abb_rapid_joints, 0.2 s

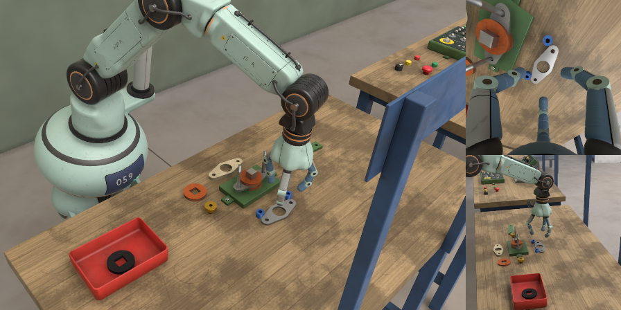R joints -6 28 77 0 67 14, 534 63 85, -6 1 -100, 99 -13 -6, 65, tips 0 -40 147, 35 20 147, -35 21 146. Torso joints 190. Base. Camera 911 -649 791, -47 63 -61, 78 62 5
MoveAbsJ [-6.2,28.1,77.4,0.0,67.4,13.8], vmax, fine, tool0;
g_MoveTo 65.3;
Set_thumb [0.0,-40.5,146.9];
Set_index [35.2,20.2,146.8];
Set_middle [-35.4,20.6,146.3];
Set_torso [189.9];
Set_base [0.0,0.0,0.0];

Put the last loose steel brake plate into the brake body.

MoveAbsJ [-6.1,30.3,79.4,0.0,62.8,13.6], vmax, fine, tool0;
g_MoveTo 65.5;
Set_thumb [0.0,-40.6,146.9];
Set_index [35.4,20.2,146.8];
Set_middle [-35.4,20.9,146.3];
Set_base [-0.1,0.0,0.0];
